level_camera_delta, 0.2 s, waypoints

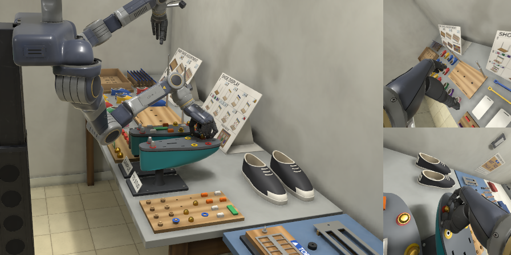R 76 602 1576, 4 100 -2, 95 -5 -32, 11, tips 17 28 107, 18 64 109, 6 45 63, -10 43 56, -22 41 51. L -115 325 2090, 0 100 -1, -2 -1 -100, 96, tips 15 12 123, 21 -106 124, 4 -106 125, -13 -107 122, -28 -104 102. Base. Camera 753, 2 33 94, 100 -6 0

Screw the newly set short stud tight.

R501500501500442500499t500501499i500501499m500499504r500498504l500499503 L500500500500500500500 B500500500
